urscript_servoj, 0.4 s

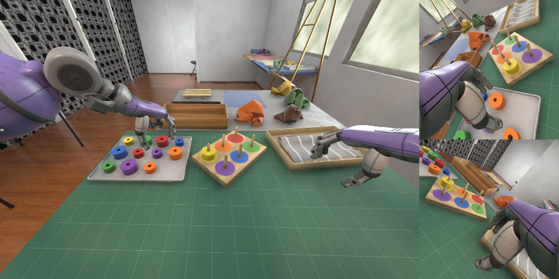R joints 113 99 -62 139 -96 53 -156, 433 -274 122, 16 7 -98, 92 36 18, 60, tips 15 9 125, 21 84 125, 4 84 125, -13 85 122. L joints 128 57 -77 110 90 -66 8, 544 146 115, 1 0 -100, -70 72 -1, 60, tips 15 -9 125, 24 -84 126, 6 -84 126, -10 -40 66. Torso joints 247. Base. Head 0 37. Camera 219 0 362, 80 0 -60, 0 -100 0
servoj([1.9707, 1.7325, -1.0881, 2.4248, -1.6730, 0.9225, -2.7153]) # right
rq_move(96) # right
set_thumb([0.015, 0.009, 0.125]) # right
set_index([0.021, 0.084, 0.125]) # right
set_middle([0.004, 0.084, 0.125]) # right
set_ring([-0.013, 0.085, 0.122]) # right
servoj([2.2395, 1.0006, -1.3513, 1.9214, 1.5719, -1.1438, 0.1402]) # left
rq_move(96) # left
set_thumb([0.015, -0.009, 0.125]) # left
set_index([0.024, -0.084, 0.126]) # left
set_middle([0.006, -0.084, 0.126]) # left
set_ring([-0.010, -0.040, 0.066]) # left
set_torso([0.247])
set_base([0.000, 0.000, 0.0000])
set_head([0.0001, 0.6489])

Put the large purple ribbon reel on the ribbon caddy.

servoj([1.9728, 1.7317, -1.0851, 2.4248, -1.6711, 0.9265, -2.7150]) # right
set_thumb([0.015, 0.010, 0.125]) # right
servoj([2.2182, 1.1771, -1.3708, 1.9253, 1.6674, -1.1108, -0.0510]) # left
rq_move(94) # left
set_thumb([0.015, -0.010, 0.125]) # left
set_middle([0.006, -0.085, 0.126]) # left
set_torso([0.246])
set_base([0.000, 0.000, -0.0003])
set_head([0.0018, 0.6493])
